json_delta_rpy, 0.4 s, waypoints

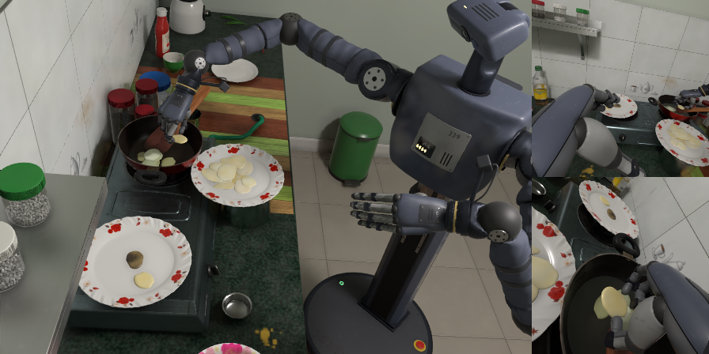R 484 -591 212, 10 -3 -99, 92 38 8, 21, tips 17 22 106, 17 71 108, 6 44 67, -10 41 60, -21 41 55. L 462 36 436, -20 -77 -60, -86 43 -27, 96, tips 15 12 123, 21 -106 124, 4 -106 125, -13 -107 122, -28 -104 102. Camera 1179 304 1110, -58 -46 -67, -69 71 11

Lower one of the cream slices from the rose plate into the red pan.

{"right": {"position": {"x": 1.6, "y": 0.1, "z": -41.9}, "rotation": {"roll": 4.9, "pitch": 6.3, "yaw": -6.1}, "grip": 0.19, "thumb": {"thumb_x": -0.2, "thumb_y": 0.9, "thumb_z": -0.6}, "index": {"index_x": -0.3, "index_y": -2.6, "index_z": -0.7}, "middle": {"middle_x": 0.0, "middle_y": -0.1, "middle_z": -0.3}, "ring": {"ring_x": -0.1, "ring_y": 0.1, "ring_z": -0.5}, "little": {"little_x": 0.3, "little_y": -0.1, "little_z": -0.4}}, "left": {"position": {"x": -0.1, "y": 0.0, "z": 0.1}}}
